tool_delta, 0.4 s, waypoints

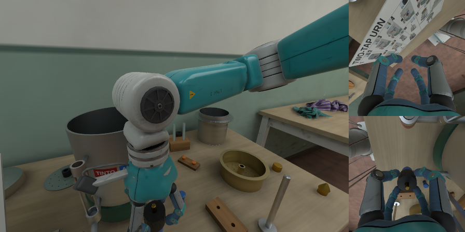R -37 254 164, 0 100 -1, 36 0 93, 44, tips 0 -29 123, 29 0 123, 0 29 123, -29 0 123. L -446 63 -34, 1 100 0, 91 -1 42, 30, tips 0 22 123, 22 0 123, 0 -22 123, -22 0 123. Base. Camera 395, 0 35 93, 100 0 0

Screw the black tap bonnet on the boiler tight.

R500500499500500392499t500501500i500500500m500500500r500500500 L500500500500500502501t500500500i500500500m500500500r500500500 B500500500
